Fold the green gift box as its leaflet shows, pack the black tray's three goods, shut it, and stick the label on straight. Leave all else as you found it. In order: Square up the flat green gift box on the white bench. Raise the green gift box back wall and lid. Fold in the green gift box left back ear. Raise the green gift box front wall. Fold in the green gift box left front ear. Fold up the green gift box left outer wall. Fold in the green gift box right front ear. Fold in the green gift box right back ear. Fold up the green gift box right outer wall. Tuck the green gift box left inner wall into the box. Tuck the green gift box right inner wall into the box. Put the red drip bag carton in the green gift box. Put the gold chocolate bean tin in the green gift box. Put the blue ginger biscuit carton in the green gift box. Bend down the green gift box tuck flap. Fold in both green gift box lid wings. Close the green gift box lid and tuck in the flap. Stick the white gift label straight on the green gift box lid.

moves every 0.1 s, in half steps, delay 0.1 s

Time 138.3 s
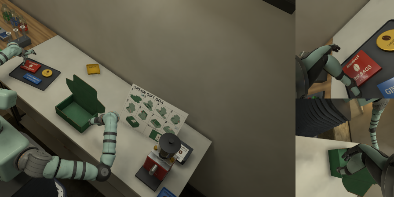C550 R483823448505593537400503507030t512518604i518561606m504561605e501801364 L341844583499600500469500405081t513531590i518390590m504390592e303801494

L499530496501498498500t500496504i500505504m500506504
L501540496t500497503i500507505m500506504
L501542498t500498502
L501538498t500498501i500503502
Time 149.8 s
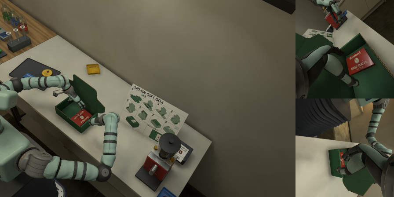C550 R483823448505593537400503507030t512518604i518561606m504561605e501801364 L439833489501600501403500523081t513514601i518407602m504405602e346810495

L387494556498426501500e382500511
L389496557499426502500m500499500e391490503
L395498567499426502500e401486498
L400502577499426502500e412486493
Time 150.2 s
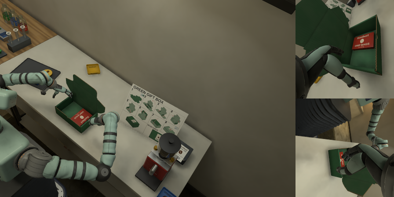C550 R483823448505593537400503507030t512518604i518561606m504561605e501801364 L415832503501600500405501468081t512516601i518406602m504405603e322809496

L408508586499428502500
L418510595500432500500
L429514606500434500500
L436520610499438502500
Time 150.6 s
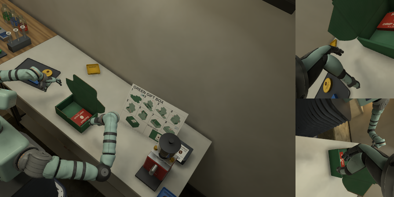C550 R483823448505593537400503507030t512518604i518561606m504561605e501801364 L397834523501600499434500425081t512516601i518406602m504405603e309806494

L440520612501440502500
L442520612501440502500
L444520613502440501500
L444520611502440501500
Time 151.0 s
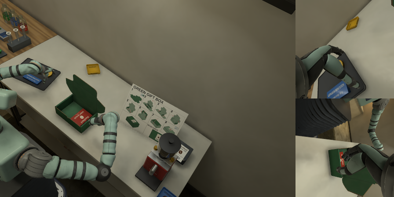C550 R483823448505593537400503507030t512518604i518561606m504561605e501801364 L385839548501600499473499404081t512516601i518406602m504405603e311805495

L446520605501444502500
L451518594501450502500
L460514574502460501500
L470510552504470501500
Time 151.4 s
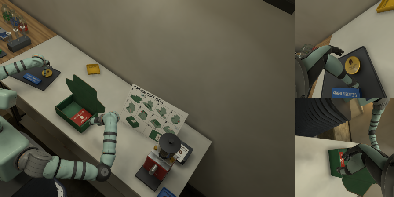C550 R483823448505593537400503507030t512518604i518561606m504561605e501801364 L375843568501600499510499400081t512516601i518406602m504405603e319804497

L484506527503484503500
hold
hold
L499498498500500500500
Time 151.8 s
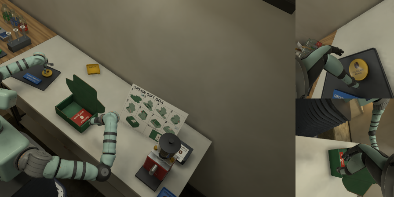C550 R483823448505593537400503507030t512518604i518561606m504561605e501801364 L373844572500600500517500401081t512516601i518406602m504405603e322804498

hold
L499502498
L499516498
L499530498
L497540495
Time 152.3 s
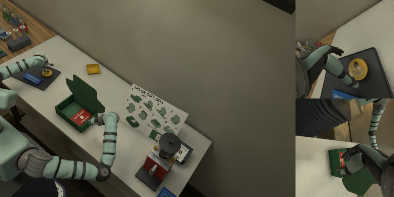C550 R483823448505593537400503507030t512518604i518561606m504561605e501801364 L373847572500600500517500401081t512516601i518406602m504405603e322806497

L497542495
L499538498
L499532498
L499522498
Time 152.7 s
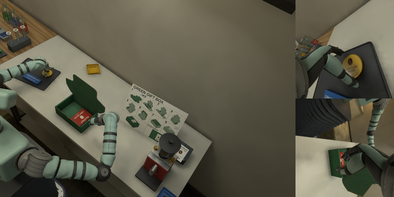C550 R483823448505593537400503507030t512518604i518561606m504561605e501801364 L373856572500600500517500401081t512516601i518406602m504405603e323809496

L499514498
L499506498
hold
hold
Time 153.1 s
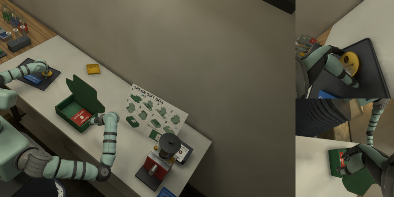C550 R483823448505593537400503507030t512518604i518561606m504561605e501801364 L373859572500600500517500401081t512516601i518406602m504405603e323810496

hold
hold
hold
L501498496
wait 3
Lt500494503i500507503m500506503
hold
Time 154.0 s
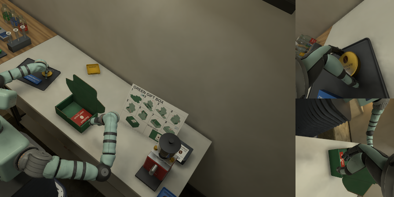C550 R483823448505593537400503507030t512518604i518561606m504561605e501801364 L373860572500600500517500401081t512516601i518406602m504405603e323810496

Lt500493503m500506502
Lt500495502i500503502m500506501
Lt500496501m500506500
Li500505501m500505500
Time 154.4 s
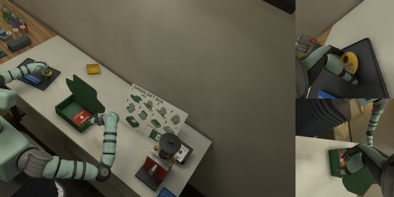C550 R483823448505593537400503507030t512518604i518561606m504561605e501801364 L373859572500600500517500401081t513508604i518412605m504412605e323810496

Lt500495500m500505500
Lt500498500i500498499m500505500
Lt500498501m500505500
L499496498m500505500
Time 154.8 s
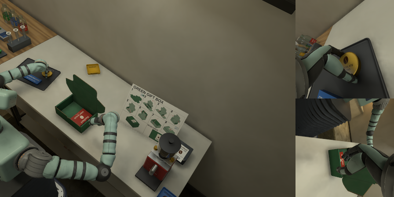C550 R483823448505593537400503507030t512518604i518561606m504561605e501801364 L373859572500600500517500401078t513507604i518416606m504417605e323810496

Lm500505500
Lt500498500m500505500
Lt500499500m500505500
Lt500497500i500498499m500501500
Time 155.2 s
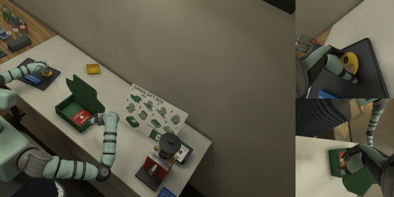C550 R483823448505593537400503507030t512518604i518561606m504561605e501801364 L373859572500600500517500401076t513508604i518416606m504423605e323810496

Lt500493502i500501500m500501500
Lt500488503i500503501m500502500
Lt500487503i500504501m500503500
Lm500504500
Lm500505500
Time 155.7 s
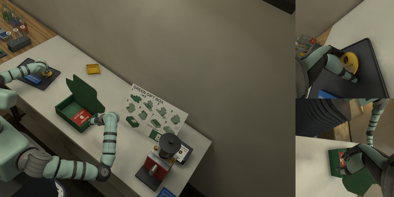C550 R483823448505593537400503507030t512518604i518561606m504561605e501801364 L373859571500600500517500401073t513505605i518417606m504422605e323810496

Lt500490502m500506500
hold
L499484498
L499462498
L502434494
